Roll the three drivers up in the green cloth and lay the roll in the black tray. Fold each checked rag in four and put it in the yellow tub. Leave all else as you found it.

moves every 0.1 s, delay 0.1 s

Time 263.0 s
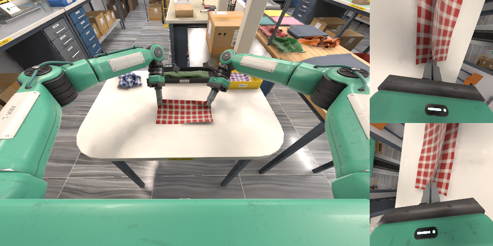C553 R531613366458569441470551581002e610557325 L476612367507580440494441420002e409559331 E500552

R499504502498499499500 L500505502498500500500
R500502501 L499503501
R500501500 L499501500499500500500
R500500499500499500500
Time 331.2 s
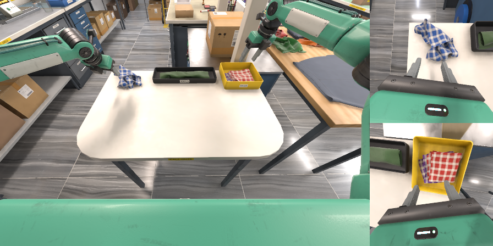C553 R583584417483597518593511534067e621535317 L415592403499582557598513483054e362540295 E500552

R490492479502486505500 L499499499506513509500
R489492478502486505500 L498499499506514510500
R488492477502485506500 L498500500506514510500
R488493477502485506500 L498500500507514510496
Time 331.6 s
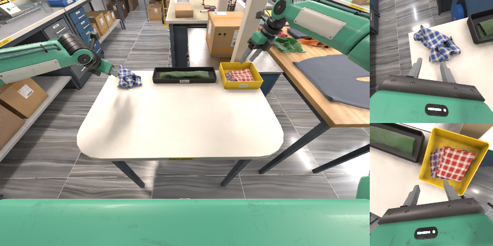C553 R578581408471594516583516554064e628536312 L415592403500577564590528466049e359540292 E500552

R488493478502485505500e510503492 L499500500507514510500
R488494478502485505496e508502494 L499500500507515511500
R488495478501487505500 L499500499506515510500
R487497479501488505500 L500500499506514510496
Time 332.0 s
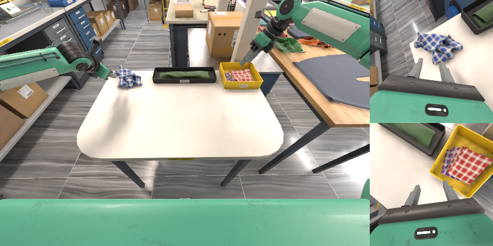C553 R572579399462592512568520570060e633538308 L414592404504570571575545451045e357542289 E500552

R487497481503489505500 L500500500506513509500
R486497481504490506500 L500500500506512509500
R484499480505491507500 L500500500506510508500
R481499480506491508497 L501501500506509508496
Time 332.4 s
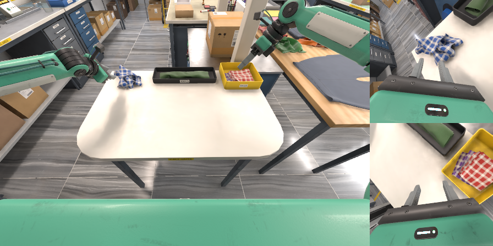C553 R566579391452587510555521581060e638541304 L414593404508564576559559444041e355543287 E500552

R479499480506490508500 L501502501506509509500
R477499478506490508500e507507493 L501504502506509510500e500500501
R476500477507490508500 L501505504506508510500
R475499477507490508500 L501505505506508510497
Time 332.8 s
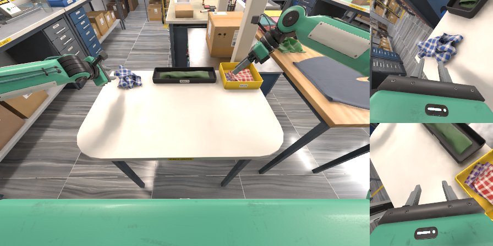C553 R556579382441580511540518590057e642545300 L414595406510558581542571443037e355544287 E500552

R474500477506490508500 L501506506506509510500
R473500477506490508497 L501507507507509511500
R473500478506490508500 L502507507507509511500
R474500478506491508500e501508499 L503508506506509510497
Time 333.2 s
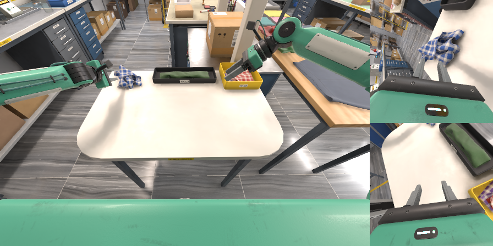C553 R545579373431572508525513596054e644550298 L415598409512552584523581446034e356546288 E500552

R475500479506491507500 L502507507506509509500
R476500480506491507500 L501507507506508509500
R477500481505492506500 L502507507505507508500
R479501482504493506497 L502507507505507508496
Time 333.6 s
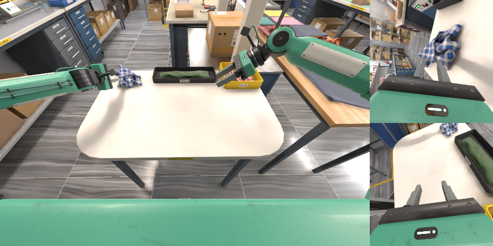C553 R534579365424564505511506599054e644552298 L416601413516547587506587452031e357548290 E500552

R481500484504494505500 L501506506505506507500
R484500486504495505500 L501505504504505506500
R487499489503496504500 L501504503503504505500
R490499491502496503500 L501503503502503504497
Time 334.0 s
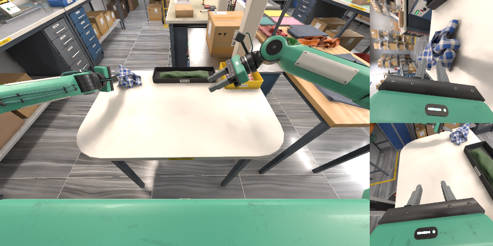C553 R527579360419559502503501600051e643556299 L416604415519543588494590457027e357551291 E500552

R494499495 L501501502501502502500
R497500497501499501500 L501500500501501501500
hold
R500500498 L500499499
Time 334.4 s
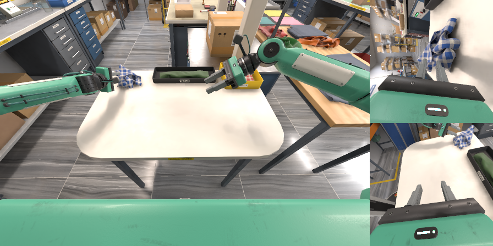C553 R525579358418557501501500600051e643557300 L416605416520542588491591459024e358552292 E500552

hold
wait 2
L501499501
L501499502
L502500505
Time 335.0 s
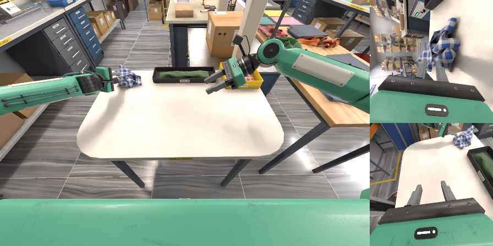C553 R525580358418557501501500600051e643557300 L416605416520542588491591459024e358552292 E500552

L502500507
L503499510
L503499511e510496514
L504500511
